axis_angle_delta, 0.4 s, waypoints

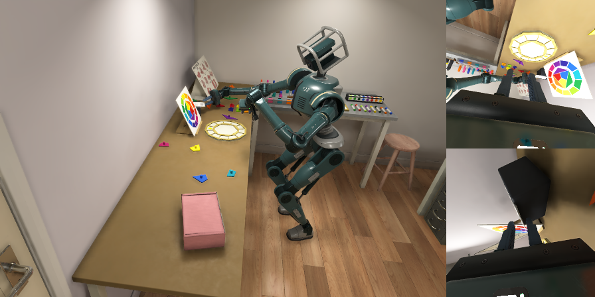R 665 -425 82, 80 57 -20, -25 2 -97, 24. L 463 120 257, 1 -71 -71, 100 0 1, 31. Base. Camera 765 1571 916, -11 -85 -52, -99 10 5

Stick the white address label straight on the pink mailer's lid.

right position: 0.0 0.0 0.8; rotation: -0.82 0.33 -0.47 0.3; gripper: 0.9
left position: 0.0 0.0 0.1
base: 0.0 0.0 0.0
